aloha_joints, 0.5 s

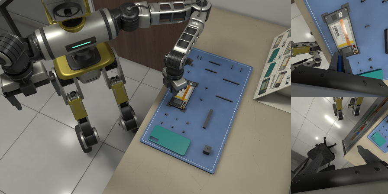R joints 155 36 -120 94 -41 101 -131, 359 -183 381, 0 0 -100, 0 100 0, 110. L joints 75 79 -79 130 -95 89 147, 322 299 67, 0 0 -100, 99 11 0, 12. Torso joints 343. Base. Camera 910 -45 1059, -52 19 -83, 40 92 -4
[1.315, 1.376, -1.381, 2.273, -1.650, 1.558, 2.570, 0.11, 2.707, 0.634, -2.102, 1.647, -0.708, 1.766, -2.291, 1.00, 0.343, 0.000, 0.000, 0.000]

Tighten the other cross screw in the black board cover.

[1.306, 1.376, -1.387, 2.273, -1.662, 1.547, 2.570, 0.08, 2.707, 0.634, -2.102, 1.647, -0.708, 1.766, -2.291, 1.00, 0.343, 0.000, 0.000, 0.000]
